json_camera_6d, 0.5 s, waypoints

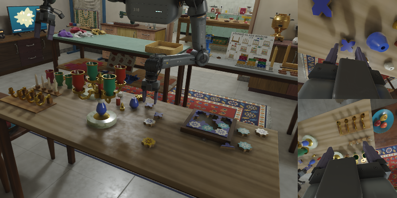R -561 -333 1229, -19 97 14, -86 -23 45, 94. L 5 10 1319, -6 91 42, -96 -16 22, 55. Base. Camera 605, 6 -91 -42
{"right": {"position": [-0.561, -0.333, 1.229], "rotation": [-0.470, 0.040, -0.882, -0.863, -0.231, 0.449], "gripper": 0.094}, "left": {"position": [0.005, 0.010, 1.319], "rotation": [-0.268, 0.391, -0.880, -0.962, -0.163, 0.220], "gripper": 0.055}, "base": [0.000, 0.000, 0.000]}

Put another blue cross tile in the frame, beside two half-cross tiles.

{"right": {"position": [-0.561, -0.333, 1.230], "rotation": [-0.470, 0.040, -0.882, -0.863, -0.231, 0.450], "gripper": 0.094}, "left": {"position": [0.005, 0.022, 1.324], "rotation": [-0.268, 0.391, -0.881, -0.962, -0.164, 0.220], "gripper": 0.055}, "base": [0.000, 0.000, 0.000]}
